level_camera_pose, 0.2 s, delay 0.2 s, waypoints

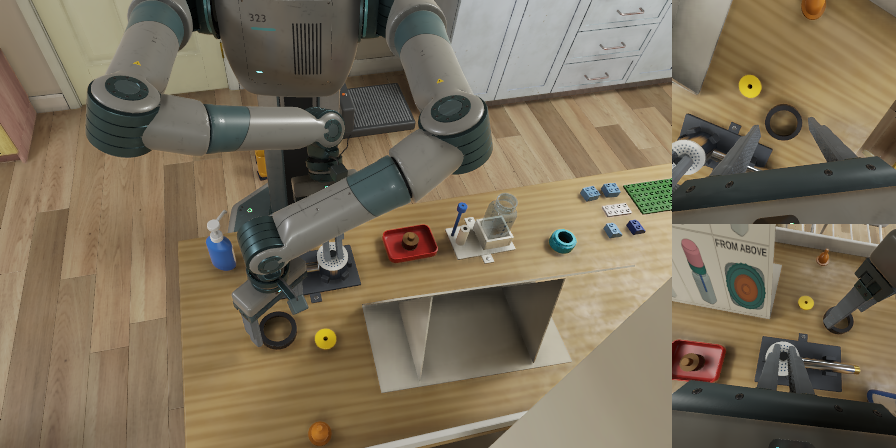R 14 859 572, 10 86 -50, -98 0 -21, 15. L -94 887 431, 0 100 0, -69 0 -72, 89. Camera 933, 2 80 60, 100 -2 0
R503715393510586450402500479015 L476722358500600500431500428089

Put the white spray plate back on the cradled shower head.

R503716394512580442402500479000
